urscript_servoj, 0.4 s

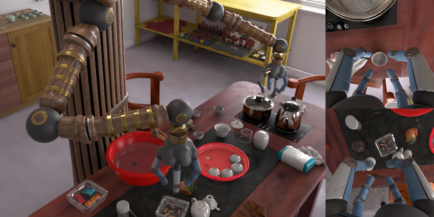R joints 90 59 -100 122 59 -98 10, 492 -430 230, 0 0 -100, 92 39 0, 56, tips 0 -37 179, 38 0 179, 0 38 179, -38 0 179. L joints 67 66 -101 54 76 -68 14, 645 696 70, 0 0 -100, -92 -39 0, 70, tips 0 45 179, 45 0 179, 0 -45 179, -45 0 179. Torso joints 480. Base. Camera 832 -1325 1108, -34 78 -52, 91 41 2
servoj([1.5656, 1.0375, -1.7401, 2.1306, 1.0300, -1.7165, 0.1746]) # right
rq_move(182) # right
set_thumb([0.000, -0.037, 0.179]) # right
set_index([0.038, 0.000, 0.179]) # right
set_middle([0.000, 0.038, 0.179]) # right
set_ring([-0.038, 0.000, 0.179]) # right
servoj([1.1770, 1.1582, -1.7661, 0.9422, 1.3307, -1.1787, 0.2501]) # left
rq_move(163) # left
set_thumb([0.000, 0.045, 0.179]) # left
set_index([0.045, 0.000, 0.179]) # left
set_middle([0.000, -0.045, 0.179]) # left
set_ring([-0.045, 0.000, 0.179]) # left
set_torso([0.480])
set_base([0.000, 0.000, 0.0000])

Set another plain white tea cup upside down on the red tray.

set_index([0.037, 0.000, 0.179]) # right
set_ring([-0.038, -0.001, 0.179]) # right
servoj([1.1167, 1.1102, -1.7412, 0.8056, 1.3311, -1.1369, 0.1781]) # left
rq_move(164) # left
